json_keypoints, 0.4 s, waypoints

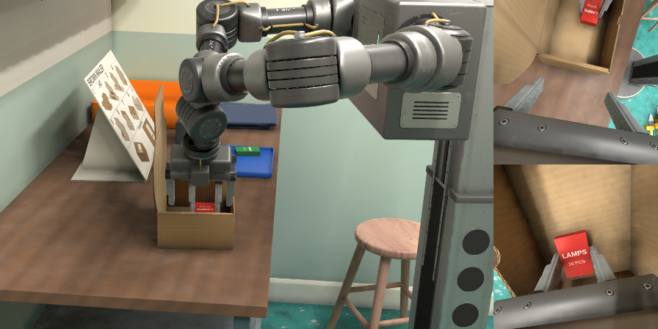R 474 -18 25, 0 0 -100, 100 -4 0, 45. L 490 205 135, -2 -43 -90, -100 4 0, 100. Base. Camera 521 1539 653, -8 -94 -32, -100 8 4
{"right": {"points": [474.5, -18.3, 145.1, 441.6, -17.0, 25.3, 506.2, -19.9, 25.0]}, "left": {"points": [491.7, 256.4, 243.9, 429.8, 207.6, 135.4, 549.7, 203.2, 135.3]}, "base": [0.0, 0.0, 0.000]}

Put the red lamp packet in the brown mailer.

{"right": {"points": [474.4, -18.3, 139.9, 437.3, -16.7, 20.1, 510.8, -20.0, 19.8]}, "left": {"points": [491.1, 256.9, 244.0, 429.2, 208.4, 135.3, 549.0, 203.6, 135.4]}}
